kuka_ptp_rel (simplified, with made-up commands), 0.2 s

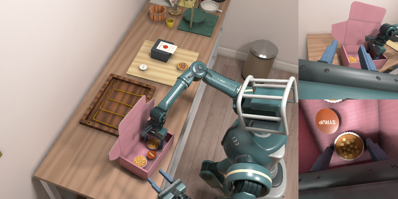R joints 109 11 -112 83 -67 66 -7, 494 18 26, 5 16 -99, 94 -33 -1, 81. L joints 12 40 34 132 -93 70 -13, 423 295 229, 80 -59 -7, -60 -80 -5, 51. Torso joints 286. Base. Camera 319 869 1436, 14 -62 -77, -97 -23 0

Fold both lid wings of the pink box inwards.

L: GRIP(34.7)
